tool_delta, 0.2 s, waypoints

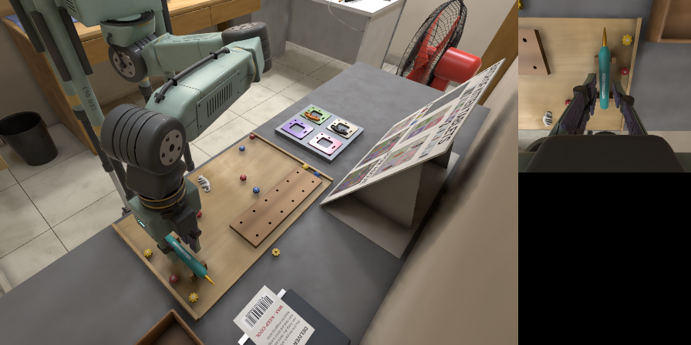R -123 458 251, 0 100 0, -66 0 -75, 27. Base. Camera 520, 2 72 69, 100 -3 0

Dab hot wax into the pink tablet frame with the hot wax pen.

R500500508 B500500500
